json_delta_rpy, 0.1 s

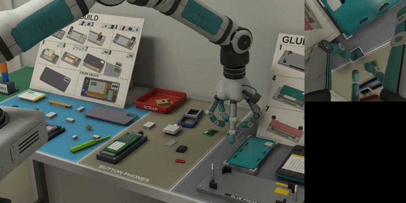R 578 -440 27, 1 0 -100, 13 99 0, 45, tips 0 -30 132, 113 -37 129, 18 25 132, -17 25 132, -109 -35 133. Base. Camera -682 -700 644, 86 34 -39, 35 -93 -4

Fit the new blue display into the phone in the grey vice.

{"arm": {"position": {"x": -0.4, "y": 0.2, "z": -3.1}}}
